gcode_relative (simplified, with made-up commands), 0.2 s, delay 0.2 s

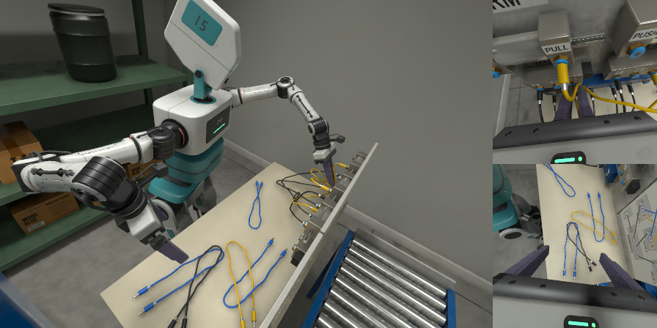R 259 -478 251, 22 35 -91, 85 -53 0, 128. L 662 101 169, 55 -16 -82, -28 -96 0, 13. Base. Camera 502 -760 764, -22 78 -59, 92 36 14

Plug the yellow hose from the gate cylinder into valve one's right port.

T2 G91 G1 X1.6 Y-0.3 Z0.1 A0.4 B0.8 C0.0 S0.0
